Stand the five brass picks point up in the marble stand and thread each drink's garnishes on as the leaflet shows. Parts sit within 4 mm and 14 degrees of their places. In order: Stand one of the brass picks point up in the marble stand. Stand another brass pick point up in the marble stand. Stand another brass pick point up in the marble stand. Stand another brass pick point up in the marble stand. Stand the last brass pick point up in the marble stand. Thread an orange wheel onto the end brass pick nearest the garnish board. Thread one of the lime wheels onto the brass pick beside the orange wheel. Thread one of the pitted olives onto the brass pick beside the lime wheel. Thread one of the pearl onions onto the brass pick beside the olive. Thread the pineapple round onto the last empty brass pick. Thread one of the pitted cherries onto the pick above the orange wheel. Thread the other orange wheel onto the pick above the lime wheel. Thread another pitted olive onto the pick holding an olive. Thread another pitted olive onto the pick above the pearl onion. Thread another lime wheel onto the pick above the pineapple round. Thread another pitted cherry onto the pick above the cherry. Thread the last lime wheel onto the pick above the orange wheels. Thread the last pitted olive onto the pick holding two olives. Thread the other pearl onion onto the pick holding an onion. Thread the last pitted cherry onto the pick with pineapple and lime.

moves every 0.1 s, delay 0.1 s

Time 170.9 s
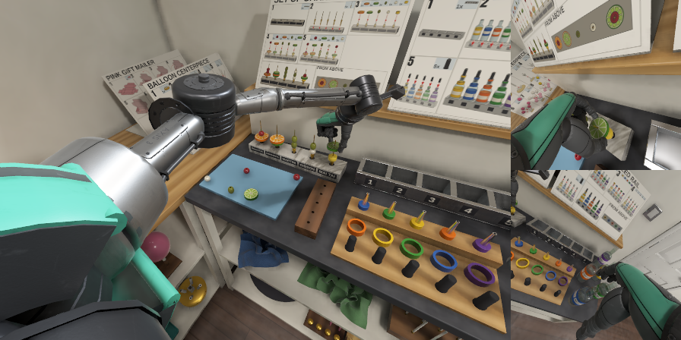C541 R596560273500600501565500576096t515488623i521606624m504606625r487607622l472604602e613552185 L552605388507600502529500404023t514480625i515427626m507456568r490459560l478460555e477541332 E541535

L500515499t501497499i501504499
L499511500t500499500i500501500
L500507500t500501500i500499500
L500503500t500501500i500498500
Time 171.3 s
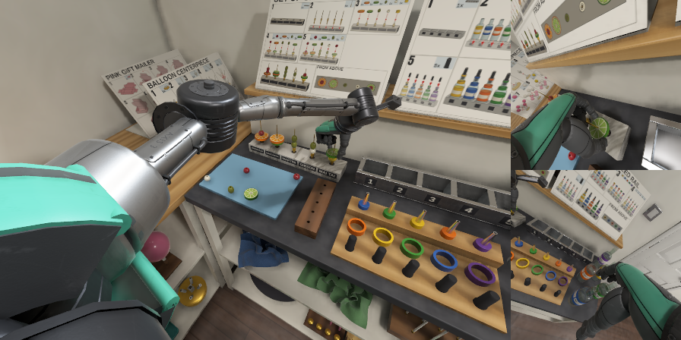C541 R596560273500600501565500576096t515488623i521606624m504606625r487607622l472604602e613552185 L552610388507600502529500404025t514481625i515426626m506456568r490459560l478460555e478543331 E541535

Lt500502500i500498500
Lt500502500i500497500
Lt500505500i500495500m500500501r500500501l500500501
Li500496500m500500503r500500502l500500502
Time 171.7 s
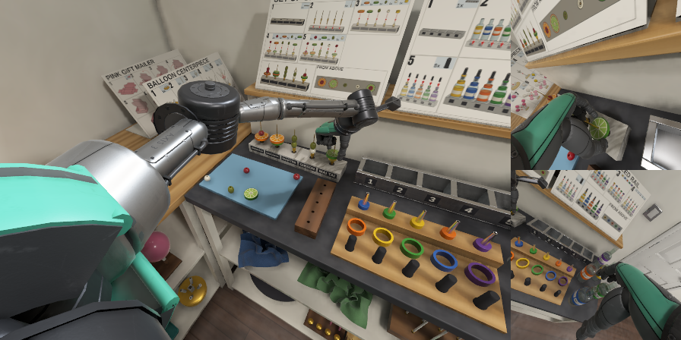C541 R596560273500600501565500576096t515488623i521606624m504606625r487607622l472604602e613552185 L552610388507600502529500404029t514483625i515423626m506456568r490459560l478460555e478543331 E541535

Lt501502500i500498500m500500505
L500499500r500500502l500500502
L500491499i500501500m500500503r500500502
L499482498t500496500i500503500m500500502r500501504l501501503
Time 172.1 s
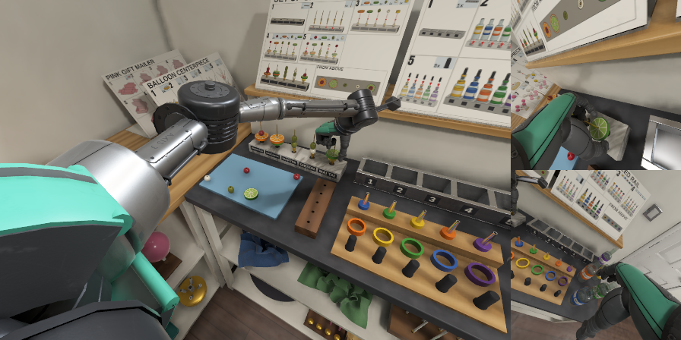C541 R596560273500600501565500576096t515488623i521606624m504606625r487607622l472604602e613552185 L552609388507600502529500404032t515485625i515421626m506456573r490459563l478460557e478543331 E541535

L493479493t500491500i500508500
L486483487t500495500i500506500
L476488482t500495499i500506499m500500499r500500499l500500499
L468493481t500499500m499500500r501500500l501500500e462491506
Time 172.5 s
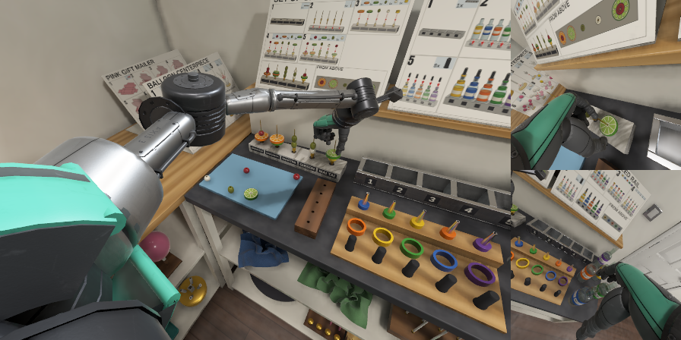C541 R596560273500600501565500576096t515488623i521606624m504606625r487607622l472604602e613552185 L547602383507600502529500404022t515479625i515428626m507456574r490460566l479461559e469539334 E541535

L459500490t500496500i500505500r500500501
L452506499t500496500m500500501r500500501l500500501
L447511506i500502500r499500500
L445512508t500495499i500505499m500500498r500500497l500500498
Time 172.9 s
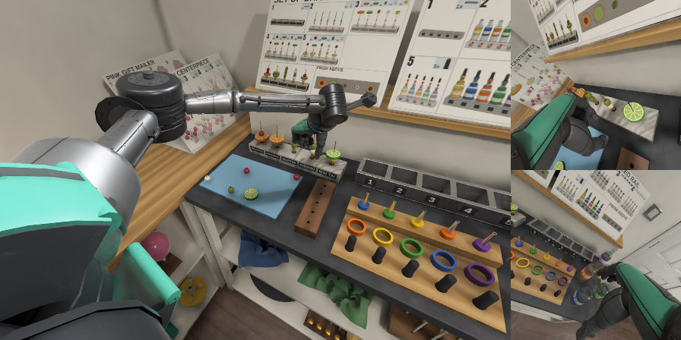C541 R596560273500600501565500576096t515488623i521606624m504606625r487607622l472604602e613552185 L528603382507600502529500404016t515475624i515432626m506456574r490460566l479461560e450539334 E541535

L445512509t500499500i500501500m500500501r500500499l501500500
L445511508m500500501e454499489
L445511508m500500501r500500501l500500501
L445511509r500500501
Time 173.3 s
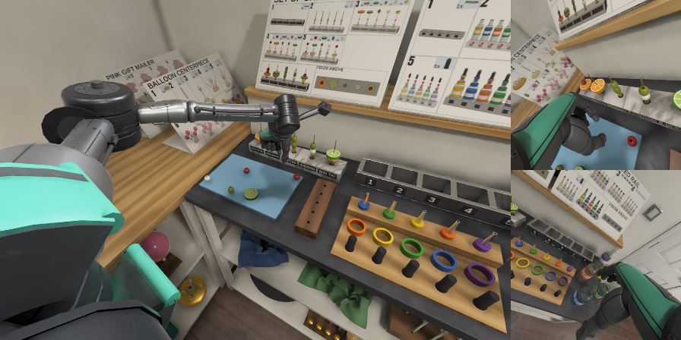C541 R596560273500600501565500576096t515488623i521606624m504606625r487607622l472604602e613552185 L506608385507600502529500404014t515473624i516433626m506457574r490460566l479461559e431539330 E541535

L445512508
L448511508
L458509506
L470506505
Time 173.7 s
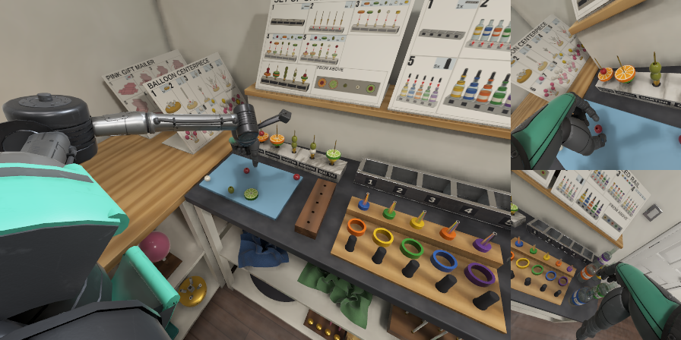C541 R596560273500600501565500576096t515488623i521606624m504606625r487607622l472604602e613552185 L485613388507600502529500404014t515474624i516433626m506457574r490460566l479461560e417540323 E541535

L484502503
hold
hold
hold
L502508502
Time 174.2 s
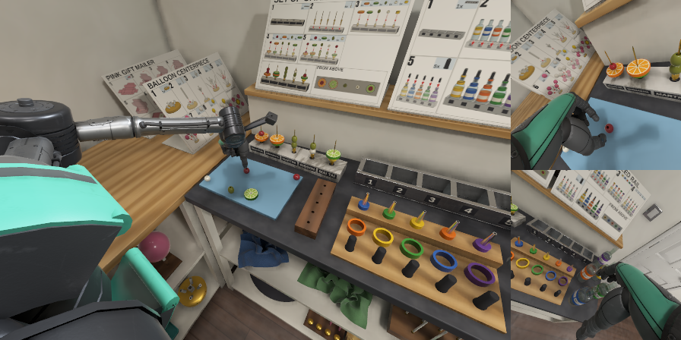C541 R596560273500600501565500576096t515488623i521606624m504606625r487607622l472604602e613552185 L481613389507600502529500404014t515474624i516433626m506457574r490460566l479461560e414540321 E541535

L503516505
L503521505
L502520503
L501516500
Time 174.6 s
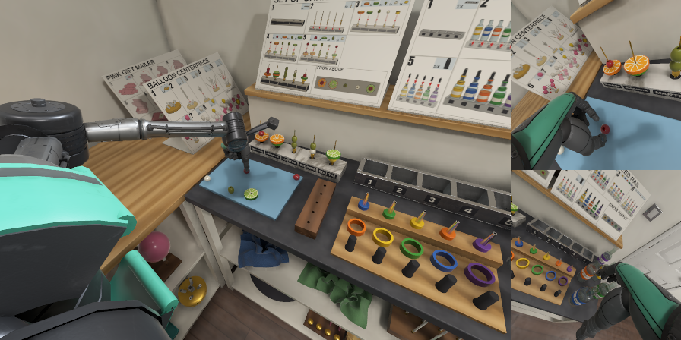C541 R596560273500600501565500576096t515488623i521606624m504606625r487607622l472604602e613552185 L482620391507600502529500404014t515474624i516433626m506457574r490460566l479461560e417542323 E541535

L500511500t500497500i500503500
L500507500t500495500i500505500
L500504500t500495500i500505500
Lt500495500i500506500
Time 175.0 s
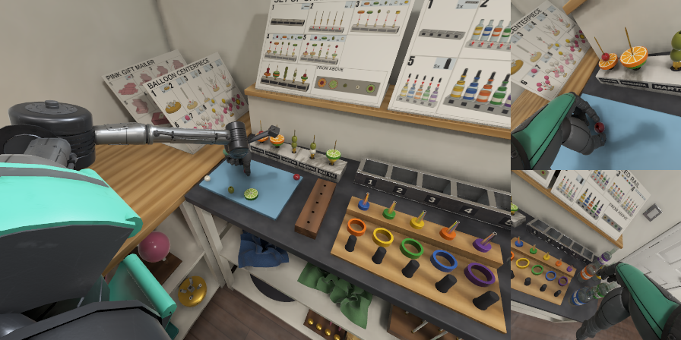C541 R596560273500600501565500576096t515488623i521606624m504606625r487607622l472604602e613552185 L482624391507600502529500404009t515471625i516436626m506457574r490460566l479461560e419543324 E541535

Lt500498499i500503499
Lt500496498i500505498m500500498r500500498l500500498
Lt501494498i501507498m500500497r500500497
Li501506499m500500497l501500497
